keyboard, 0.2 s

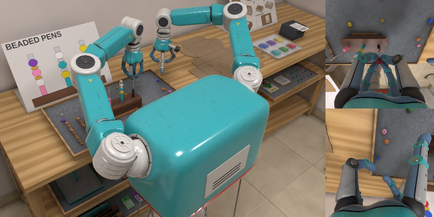R 40 784 1256, 1 100 0, -100 1 0, 24, tips 0 -19 111, 92 0 112, 0 19 111, -90 0 114. L -82 750 1091, 1 100 1, 13 -1 99, 12, tips 0 11 123, 14 0 123, 0 -13 124, -12 0 124. Base. Camera 930, 4 65 76, 100 -6 0

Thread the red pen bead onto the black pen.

L> x12
